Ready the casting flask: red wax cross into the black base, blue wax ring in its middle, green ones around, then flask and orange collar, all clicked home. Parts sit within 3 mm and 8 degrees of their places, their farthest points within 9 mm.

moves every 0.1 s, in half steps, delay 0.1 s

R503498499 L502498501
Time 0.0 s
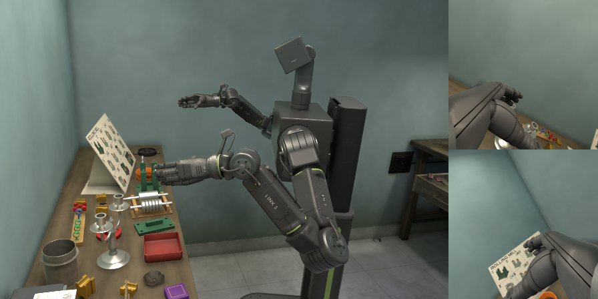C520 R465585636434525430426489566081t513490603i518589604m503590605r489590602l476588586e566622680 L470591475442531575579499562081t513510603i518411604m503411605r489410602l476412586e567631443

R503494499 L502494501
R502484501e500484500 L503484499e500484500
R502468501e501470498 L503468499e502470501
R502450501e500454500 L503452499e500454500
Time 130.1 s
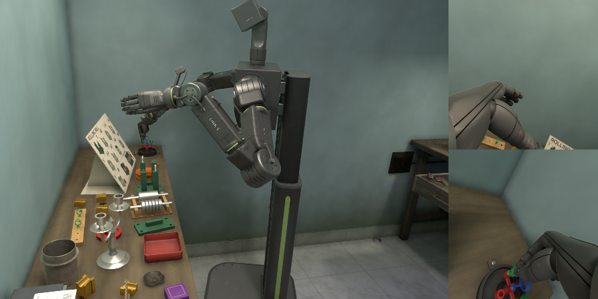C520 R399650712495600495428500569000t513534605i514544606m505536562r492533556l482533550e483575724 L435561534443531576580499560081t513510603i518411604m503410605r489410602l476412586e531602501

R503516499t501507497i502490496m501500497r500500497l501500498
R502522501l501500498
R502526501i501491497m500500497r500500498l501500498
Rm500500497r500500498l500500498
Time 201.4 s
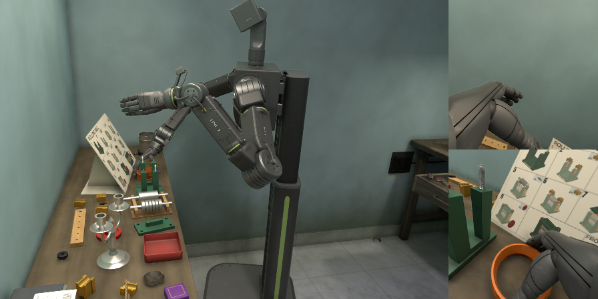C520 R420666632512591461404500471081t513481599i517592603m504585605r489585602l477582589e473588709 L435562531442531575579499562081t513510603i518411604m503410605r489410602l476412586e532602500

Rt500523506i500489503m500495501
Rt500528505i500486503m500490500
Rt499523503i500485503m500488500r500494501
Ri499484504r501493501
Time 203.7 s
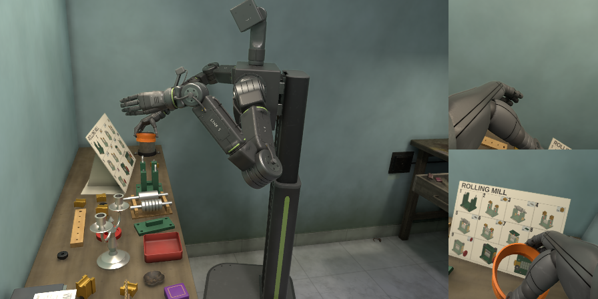C520 R413631667499584446400500501081t512487602i517590603m504585605r489584602l477582589e491564733 L435561531442531575579499562081t513510603i518411604m503410605r489410602l476412586e532602500

R479494628512522498500
R479494628515522500500t498518503i500483504m500489501
R477496627518522499500e521488511
R478496621516518498500e510486506
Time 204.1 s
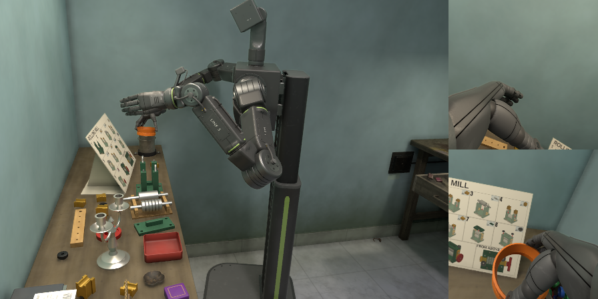C520 R409630693492588453401500516081t512487602i518590603m504585605r489584602l477582589e498560737 L435561531442531575579499562081t513510603i518411604m503410605r489410602l476412586e532602500

R480500609512514498500
R486506579507508499500
R493510549504504500500
R497510523
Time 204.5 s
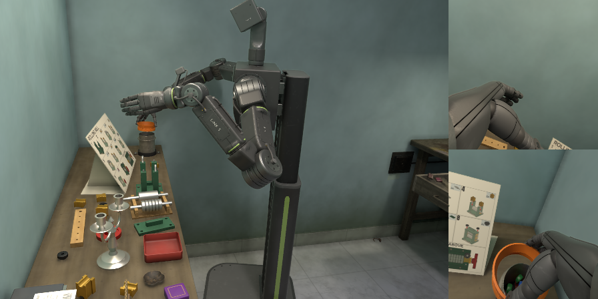C520 R405631709490591459403500523081t512487602i518590603m504585605r489584602l477582589e499559738 L435561531442531575579499562081t513510603i518411604m503410605r489410602l476412586e532602500

R501504509
Rt498517502i499483503r501493501
hold
hold
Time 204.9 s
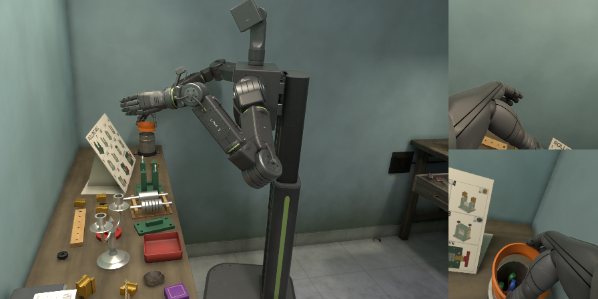C520 R405632712490591460403499524081t512487602i518590603m504586605r490584602l477582589e499560738 L435561531442531575579499562081t513510603i518411604m503410605r489410602l476412586e532602500

hold
Ri499482504m500487500
R501498498
R502498496
hold
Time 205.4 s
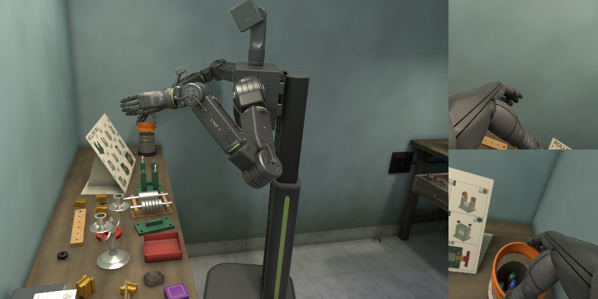C520 R405632712490591460403499524081t514489603i517591603m504586605r490584602l477582589e498560737 L435561531442531575579499562081t513510603i518411604m503410605r489410602l476412586e532602500

Ri500480504
hold
hold
R503506499505500498500
R503512497510500498500
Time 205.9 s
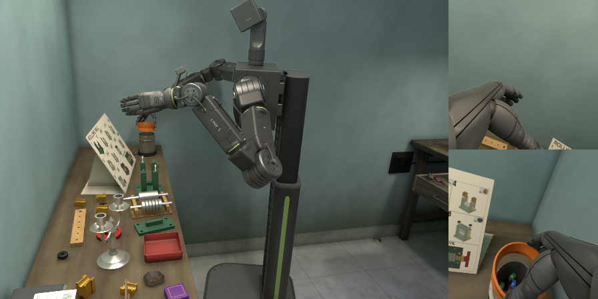C520 R405632712490591460403499524081t514488603i517591603m504586605r490584602l477582589e498560737 L435561531442531575579499562081t513510603i518411604m503410605r489410602l476412586e532602500

R502520496513500495500
R502522496515500495500
R502520496510500496500t495516502r501492501
R503516499
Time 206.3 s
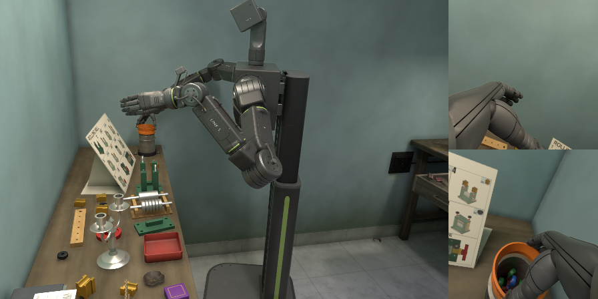C520 R405636712492594467403500524081t514488603i517591603m504586605r490584602l477582589e496560736 L435561531442531575579499562081t513510603i518411604m503410605r489410602l476412586e532602500

R503514499503500499500
R503514499
R503514499
R502512501
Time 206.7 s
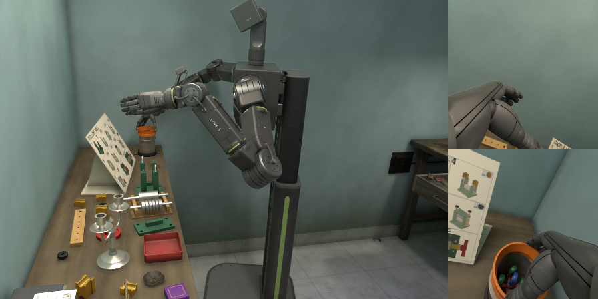C520 R405639712493595469403501524081t513488603i517590603m504586605r490584602l477582589e495561736 L435561531442531575579499562081t513510603i518411604m503410605r489410602l476412586e532602500

R502508501
hold
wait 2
R502506501t496529502i500474504m500484500r500491501
R502510501t497534501i500471504m500483500
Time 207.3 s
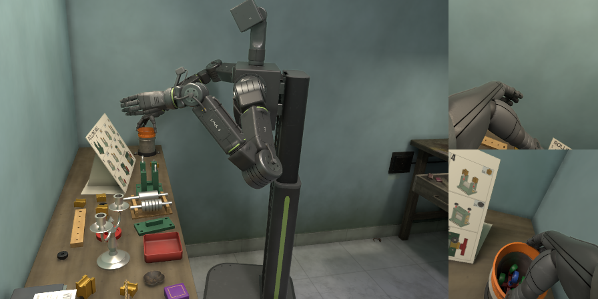C520 R405640712493595469403501524081t513488602i518590603m504586605r490584602l477582589e494562735 L435561531442531575579499562081t513510603i518411604m503410605r489410602l476412586e532602500

R502514501t497535501m500482500r501490501
R502518501t497536501i499471504
R502520501
R504524502
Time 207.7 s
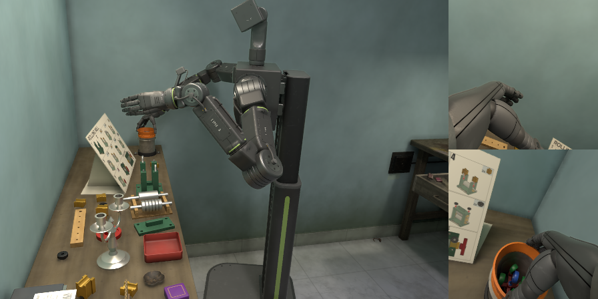C520 R405641712493595469403500524081t514489603i518590603m504585605r490584602l477582589e494562735 L436561531442531575579499562081t513510603i518411604m503410605r489410602l476412586e532602500

R504528500t501543499i499476504m499486500r500494501
R502532501
R502532501
hold
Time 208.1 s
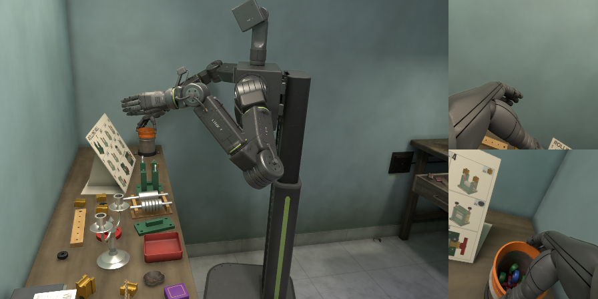C520 R405641712492595469403499523081t515491603i519592602m504587605r490585602l477582589e494562735 L436561531441531575579499562081t513510603i518411604m503410605r489410602l476412586e532602500

hold
hold
R500516500t499532501i499480505m500487501r500494501l500501500
R502504501t499511502i499493503m500495501r500498501
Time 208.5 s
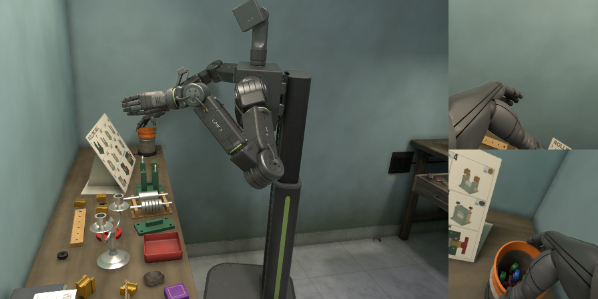C520 R406641712493595469403500523081t516492603i519594602m504588604r490587602l477582589e494562735 L437561531441531575579499562081t513510603i518411604m503410605r489410602l476412586e532602500

R502502501t500499500i500499500m500499500r500500501
Rt501498500i500500499m500501500r500501500
R504494500t501499500i500501499m500502500r500502500l500502499
R504484500t501500500i500502499m500503500r500503500
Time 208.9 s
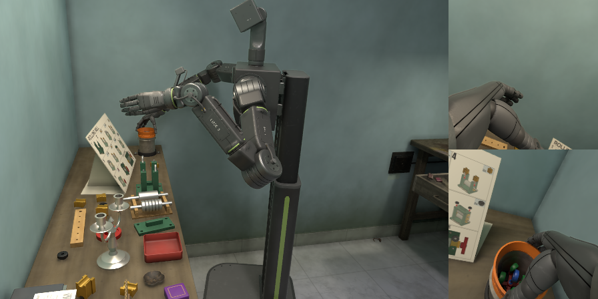C520 R405641712493595469403501523081t515487603i519595601m504589604r490588602l477583588e495562735 L435562531442531575579499562081t513510603i518411604m503410605r489410602l476412586e532602500

R503468499t500497499i500505497m500506498r500507498l500505497
R503450499t498490495i499510493m499511494r500510495l500510493
R512428496t497486492i499513490m499513491r500514491l499514490
R525414491t498486490m499511491r500514490l498514488
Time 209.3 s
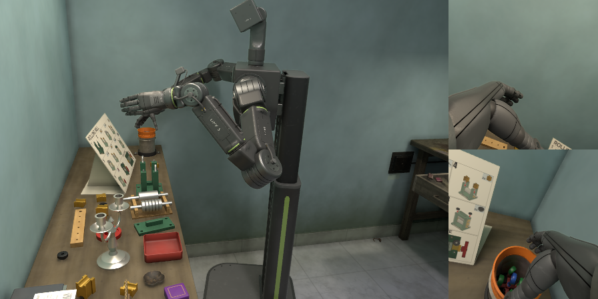C520 R406635712493595469403501524081t515482600i518603596m504599601r490597598l477591583e496561736 L435561531442531575579499562081t513510603i518411604m503410605r489410602l476412586e532602500

R546418484t497491492m500508493
R561432480t499496495l499506494
R558452481t500499498i500499500m500502499
R545470486i500498502
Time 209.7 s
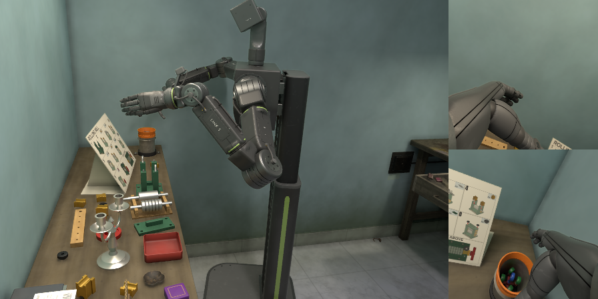C520 R413621709493595469403500524081t512471591i518610590m504609592r490609590l475603573e506557741 L435561531442531575579499562081t513510603i518411604m503410605r489410602l476412586e532602500

R525486491
Ri500499501
hold
hold
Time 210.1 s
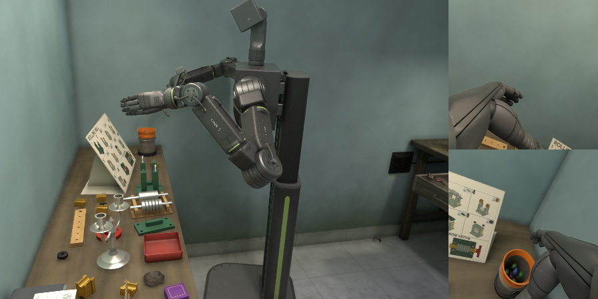C520 R418619708493595469403501524081t513471591i518608592m503609593r490609590l475603572e511557742 L435561531442531575579499562081t513510603i518411604m503410605r489410602l476412586e532602500

hold
hold
hold
hold
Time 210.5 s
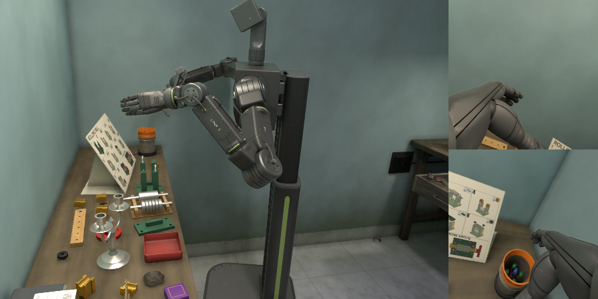C520 R418619708493595469403501524081t513471591i518608592m503609593r490609590l475603572e511557742 L435561531442531575579499562081t513510603i518411604m503410605r489410602l476412586e532602500

hold
hold
hold
hold
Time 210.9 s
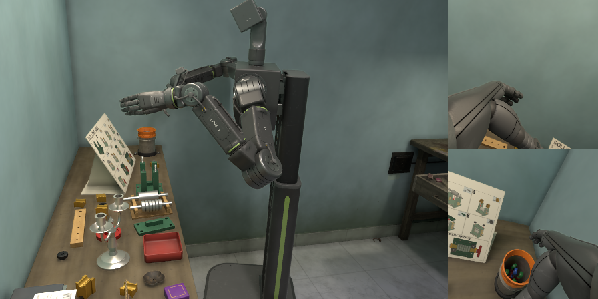C520 R417619708493595469403501524081t513471591i518608592m503609593r490609590l475603572e511557742 L435561531442531575579499562081t513510603i518411604m503410605r489410602l476412586e532602500

done
